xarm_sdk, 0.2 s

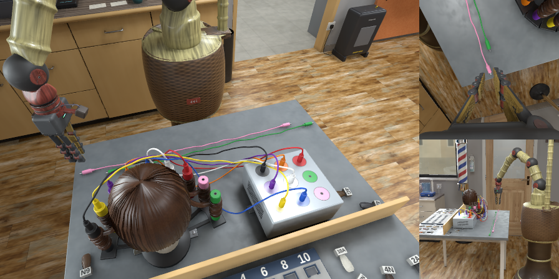R 477 -408 107, 0 -2 -100, 98 -22 1, 22. Base. Camera 1037 -115 674, -66 14 -74, 23 97 -2
arm.set_servo_cartesian([477.2, -408.3, 106.6, 179.6, 1.0, 77.2])
arm.set_gripper_position(142)
base.move(0.0, 0.0, 0.0)

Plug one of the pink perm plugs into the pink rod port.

arm.set_servo_cartesian([475.0, -407.9, 93.5, 179.7, 1.2, 77.6])
